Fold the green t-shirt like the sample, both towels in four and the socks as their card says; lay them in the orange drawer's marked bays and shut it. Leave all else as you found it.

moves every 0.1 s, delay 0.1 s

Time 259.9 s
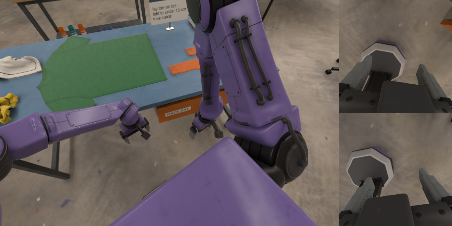C558 R538663326500600500582500557094e521526324 L464664321500600500582500557094e414567268 E465559

hold
E504490
E513465
E525435
E533414
E533414
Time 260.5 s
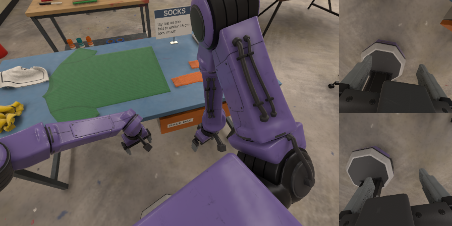C552 R542665323500600500584500554094e525528322 L467665321500600500584500554094e415568270 E467552

E524437
hold
hold
hold
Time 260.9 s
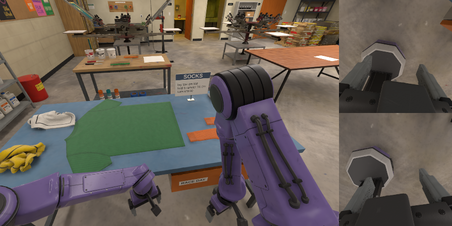C535 R552670314500600500590500544094e534533315 L477671320500600500590500544094e420574276 E474535

hold
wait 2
E501500
E513501
E540503
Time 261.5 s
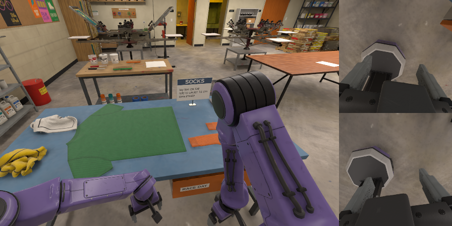C534 R552671314500600500590500543094e535534315 L478671320500600500590500543094e420574276 E474534

E574504
E606506
E627507
E632508
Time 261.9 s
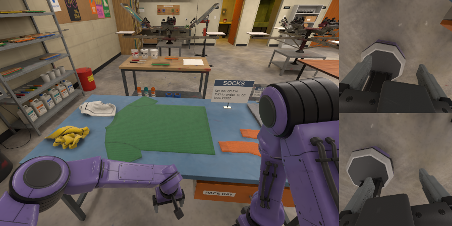C535 R575670294500600500599500514094e559533301 L506671323500600500599500514094e438574298 E492535

E621507
E593505
E557503
hold
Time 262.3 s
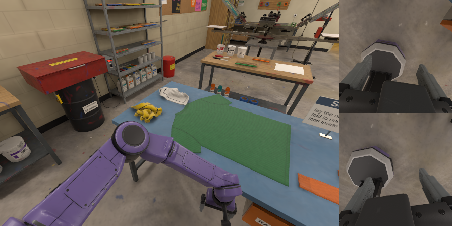C536 R597670253500600500594500467094e585533266 L549670310500600500594500467094e477573320 E519537

hold
hold
hold
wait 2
L493484504
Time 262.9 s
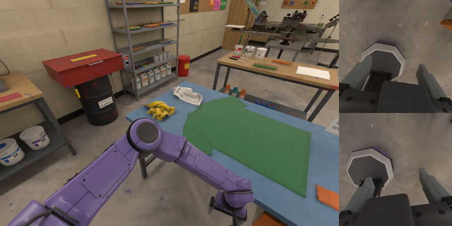C537 R598670247500600500592500461094e587533260 L554670307500600500592500461094e483573321 E523537

L485468508
L480454511
L477453511
L478452511
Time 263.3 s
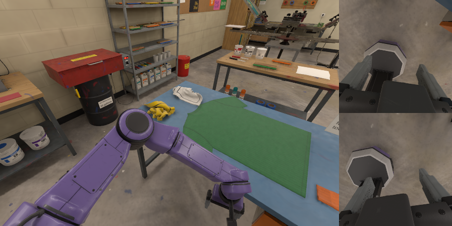C537 R598670247500600500592500461094e587533260 L549660310500600500592500461094e477567323 E523537

L479455510
L486469507
L493484503
hold
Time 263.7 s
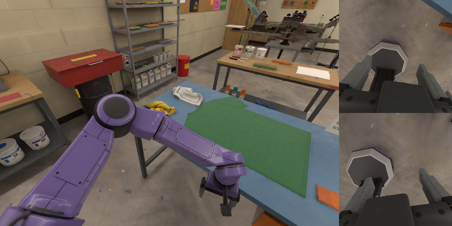C537 R598670247500600500592500461094e588533260 L543646313501600500592499461094e467557325 E523537

hold
hold
hold
L501500502500500499500
L504499505502499497500
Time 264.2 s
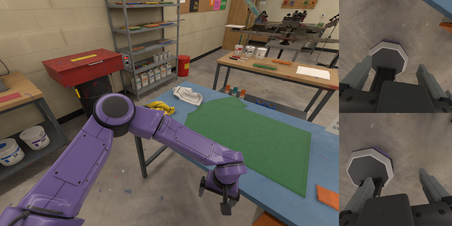C537 R598670247500600500592500461094e587533260 L543645313500600500592500461094e467557325 E523537

L509498511503499493500
L515496517505498489500
L521493523507498484500
L526489528509497480500
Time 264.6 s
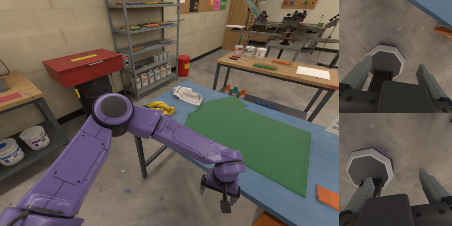C537 R598670247500600500592500461094e587533260 L546645316507600503592495462094e465557326 E523537

L531483531509498475500
L534477533509498471500e479502505
L536469534509499467500e475502505
L536460532509501464500e473503505
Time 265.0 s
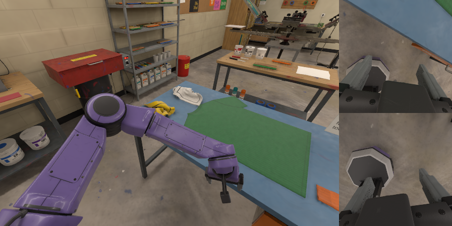C537 R598670247500600500592500461094e587533260 L556640327533593514589474463094e460558327 E523537

L534451528508503462500e469506505
L529443520506507461500e468506504
L522438512505511461500e465508503
L513435501504515462500e463509502
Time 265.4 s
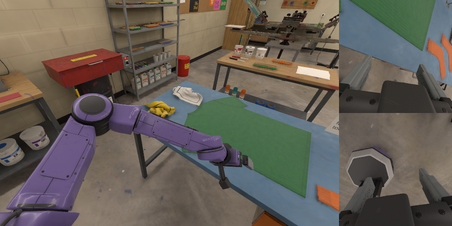C537 R598670247500600500592500461094e587533260 L568624337570569520569442457094e450559329 E523537

L502436490503520465500e462512501
L490441479502525469500e461511499
L477450469503529475500e461513497
L466463461506533481500e462512495
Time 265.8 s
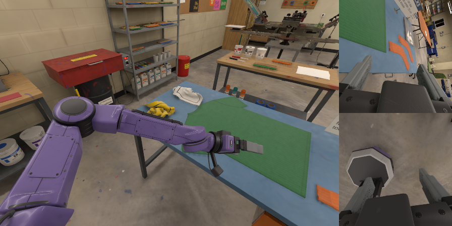C537 R598670247500600500592500461094e587533261 L570602335594533504529423444094e437562329 E523537

L454480455511536489500e463512493
L445498452517538497500e464510491
L436515456524539504500e465507489
L429532463529538510500e468506488
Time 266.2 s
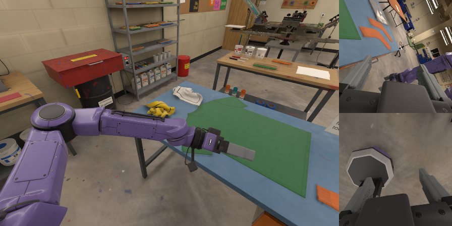C537 R598670247500600500592500461094e587533261 L556593321593519468491428431094e424565327 E523537

L424546477533535516500e469505487
L421555492534531521500e472505487
L420557508535526525500e473504486
L420555522534521527500e475505486
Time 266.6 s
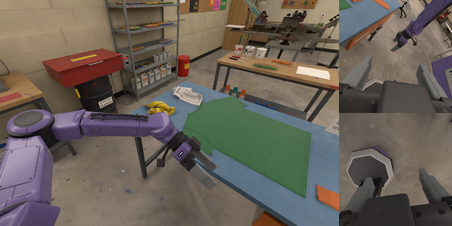C537 R598670247500600500592500461094e587533261 L531606311569548445468453418094e412568322 E523537

L422549532533516528500e477504486
L425541540532512528500e481503487
L430532544530509527500e483503488
L436522544528506525500e486503489
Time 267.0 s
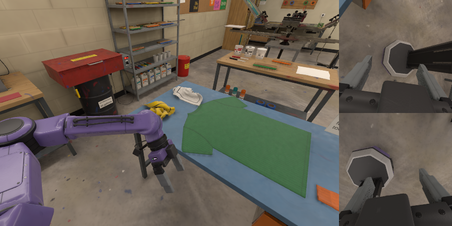C537 R598670247500600500592500461094e587533261 L504624320538584461461476411094e403570317 E523537

L444514541525503523500e489502491
L453508536521501519500e490502492
L462504530517500516500e492503494
L471501523513500512500
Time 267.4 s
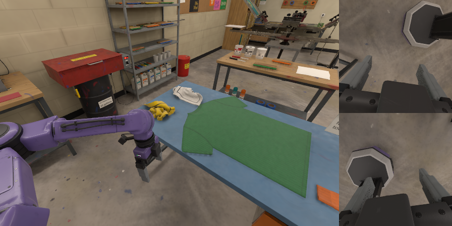C537 R598670247500600500592500461094e588532260 L483630335511599488460493409094e398570313 E523537

L481500515509500508500
L491499508
hold
hold
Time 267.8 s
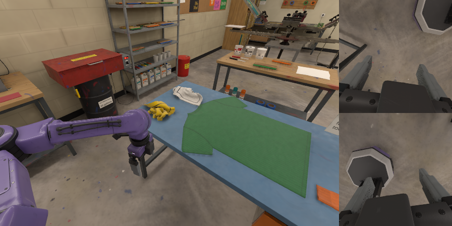C537 R598670247500600500592500461094e587533261 L475630341501600500461500408094e397571312 E523537

hold
R499500500
R496502499499498501500
R488505499497495503500
R477509499495490506500e514505496
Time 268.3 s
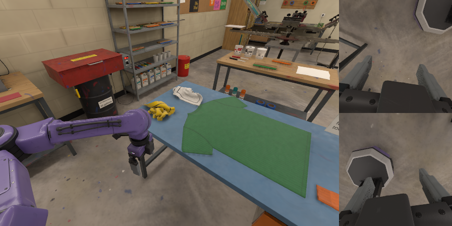C537 R598670247500600500592500461094e587533261 L475630341500600500461500408094e397571312 E523537

R466512499494485510500
R456512500493480513500
R449510503493475515500 L500500500
R443506507494470516500e536519487
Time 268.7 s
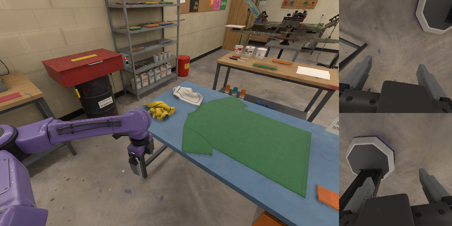C537 R587674246490599492597508476094e593536259 L475630341500600500461500408094e397571312 E523537

R442501513496467517500e539523483
R444493521499464517500e542526479
R451485529502463517500e543529474
R462476537506463515500e543530469
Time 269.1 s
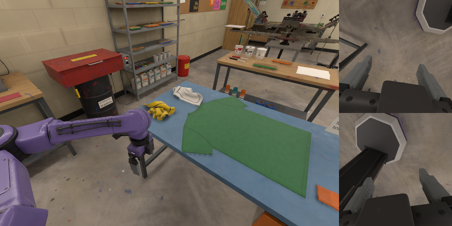C537 R567675250477595479596526514094e606543255 L475630341500600500461500408094e397571312 E523537

R476470544510464512500e540532466
R492463549513465508500e537532463
R510459552516468504500e533532459
R527456551516471500500e529530457
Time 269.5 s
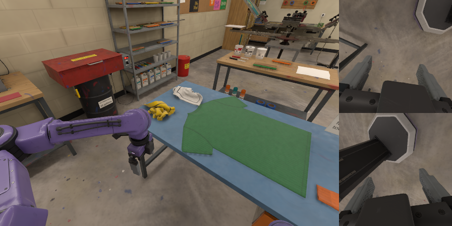C537 R557665265473593477575536556094e619553244 L475630341500600500461500408094e397571312 E523537

R542454547516476497500e524528455
R553454541515479493500e519525457
R561455532513483491500e514522459
R563459523511487489500e510520463
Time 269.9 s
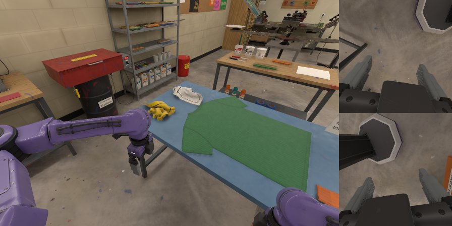C537 R569649282480597488553521582094e629563228 L475630341500600500461500408094e397571312 E523537

R562463514508490489500e507515466
R556469508506493489500e505511470
R546475503504495491500e502508479
R533482500503497493500e501505484
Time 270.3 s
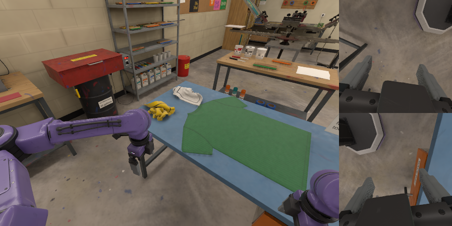C537 R591635288493600498542505591094e632569215 L475630341500600500461500408094e397571312 E523537

R519490500e500503493
R508496500
hold
R499500500500500499500
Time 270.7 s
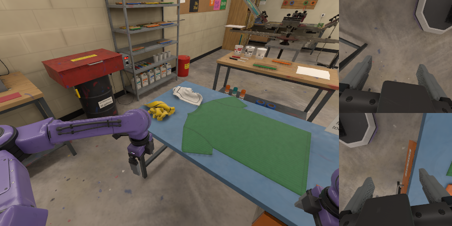C537 R600630289499600500539500592094e632571211 L475630342500600500461500408094e397571312 E523537

hold
hold
E495500
E477499
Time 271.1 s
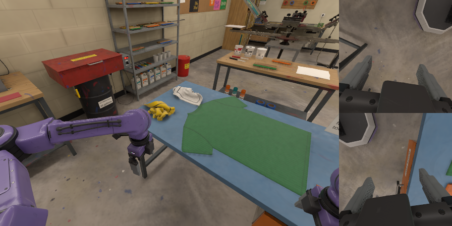C537 R599630289500600500539500592094e632570211 L475630341500600500461500408094e397571312 E523537

E447498
E412496
E381495
E360494
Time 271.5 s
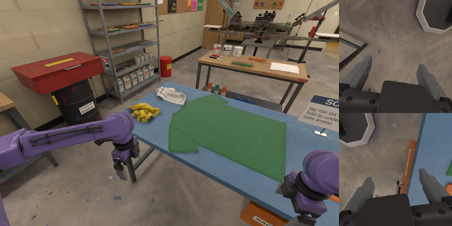C536 R588630304500600500523500597094e633571233 L457630336500600500477500403094e384571293 E513537

E351493
E357494
E375494
E405496
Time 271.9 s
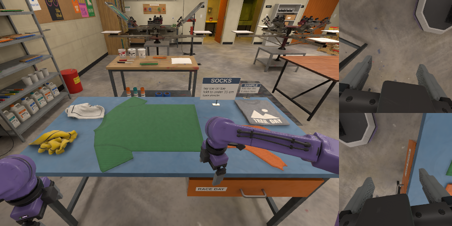C535 R532631340500600500465500594094e609571306 L405631293500600500535500406094e369572217 E479535

E442497
hold
hold
hold
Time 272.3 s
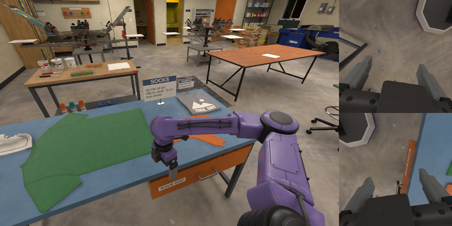C534 R495631344500600500437500578094e578571337 L390631259500600500563500423094e380572175 E461534

hold
hold
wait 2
B506500497
B516500492
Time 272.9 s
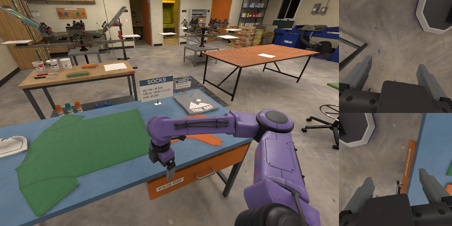C534 R493631344500600500436500577094e577571338 L390631257500600500564500423094e381572174 E460534

B528500486
B538499481
B548499476
R500501502 B556499473
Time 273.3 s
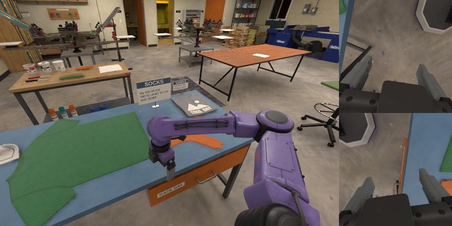C534 R493631344500600500436499577094e578572337 L390631258500600501564500423094e383572171 E460534

B563498471
L500500501 B567498467
B570498466
B570498467
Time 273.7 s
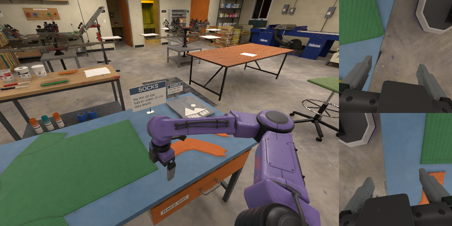C534 R494631344500600500436500577094e579572336 L390631258500600500564500423094e384572170 E460534

B568498467
R501500500 B565498469
B559498471
B552499475
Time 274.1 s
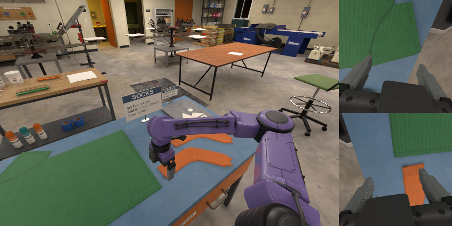C534 R494631344500600500436500577094e579571336 L390631257500600500564500423094e384572170 E460534

B543499480
B533499485
L501499497 B521499489
B509500497
